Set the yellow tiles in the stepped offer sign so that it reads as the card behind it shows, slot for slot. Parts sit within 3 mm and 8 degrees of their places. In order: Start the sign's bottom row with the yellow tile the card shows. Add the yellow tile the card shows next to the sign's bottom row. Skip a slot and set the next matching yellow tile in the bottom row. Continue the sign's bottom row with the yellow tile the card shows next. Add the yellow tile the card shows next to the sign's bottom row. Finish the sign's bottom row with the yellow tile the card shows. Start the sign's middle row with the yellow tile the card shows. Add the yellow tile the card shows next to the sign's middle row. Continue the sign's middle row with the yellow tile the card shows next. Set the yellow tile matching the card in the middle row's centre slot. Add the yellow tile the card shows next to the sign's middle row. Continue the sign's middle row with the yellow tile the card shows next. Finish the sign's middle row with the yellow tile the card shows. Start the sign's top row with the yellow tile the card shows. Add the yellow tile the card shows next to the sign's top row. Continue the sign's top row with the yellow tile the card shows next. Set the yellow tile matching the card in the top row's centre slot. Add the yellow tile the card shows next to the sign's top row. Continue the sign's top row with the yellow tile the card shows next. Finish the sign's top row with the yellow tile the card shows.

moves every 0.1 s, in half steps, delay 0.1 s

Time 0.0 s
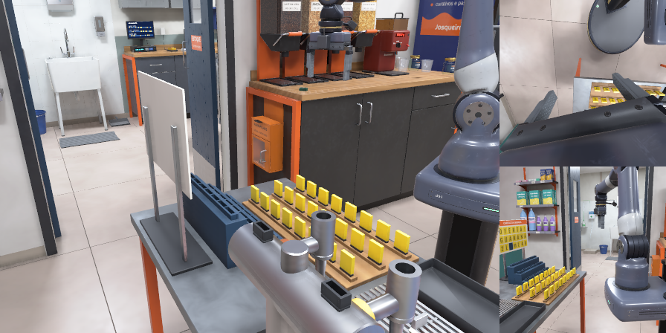C521 R561541549500600501576501435110e633467507

hold
B502495497
B507484491
B513470484
R494502501 B517458478
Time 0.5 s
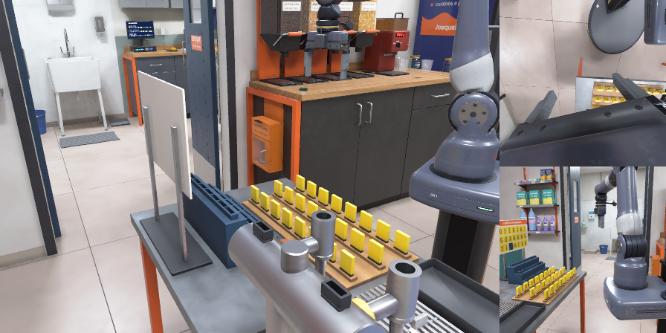C521 R559541551500600501575501434110e630467508

B518454475
B517456476
B514465481
B509479489
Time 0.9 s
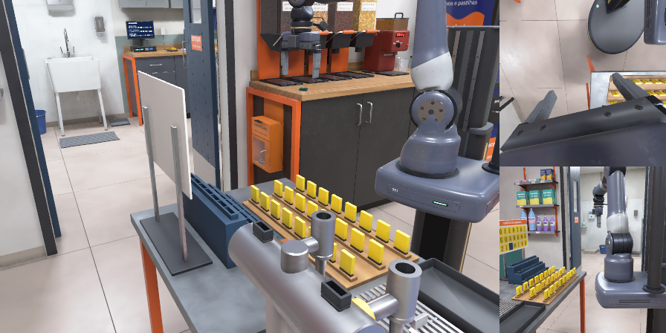C521 R542542565500600501571500429110e610467517

hold
hold
hold
hold
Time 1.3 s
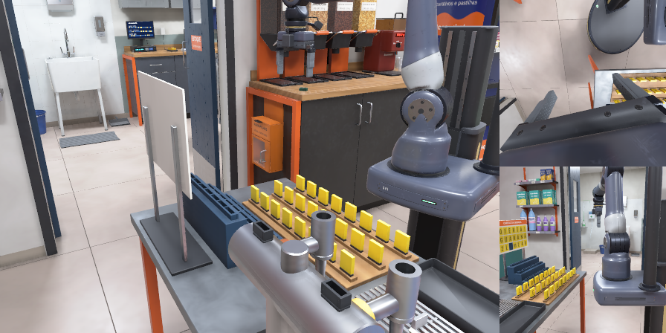C521 R538541569500600501569501428110e605467519

R499508477500486500460
R501516451500474500460
R502524429500470500460
R502530414500468500460
